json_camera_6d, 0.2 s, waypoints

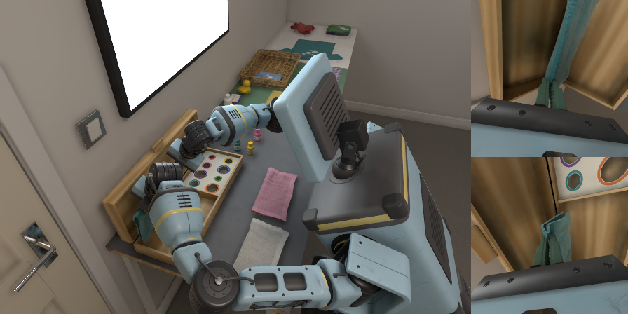R -209 49 1082, -47 55 69, 81 58 9, 4. L -281 160 948, -48 54 69, 81 58 11, 6. Base. Camera 899, -2 -77 -64
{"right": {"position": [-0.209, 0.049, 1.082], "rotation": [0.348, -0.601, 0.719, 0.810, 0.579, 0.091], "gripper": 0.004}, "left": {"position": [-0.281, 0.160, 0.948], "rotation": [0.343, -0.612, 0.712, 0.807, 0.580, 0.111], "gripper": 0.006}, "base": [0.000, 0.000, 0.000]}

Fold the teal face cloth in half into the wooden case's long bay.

{"right": {"position": [-0.211, 0.049, 1.084], "rotation": [0.352, -0.602, 0.717, 0.805, 0.585, 0.096], "gripper": 0.002}, "left": {"position": [-0.283, 0.162, 0.949], "rotation": [0.342, -0.612, 0.713, 0.806, 0.582, 0.113], "gripper": 0.007}, "base": [0.000, 0.000, 0.000]}
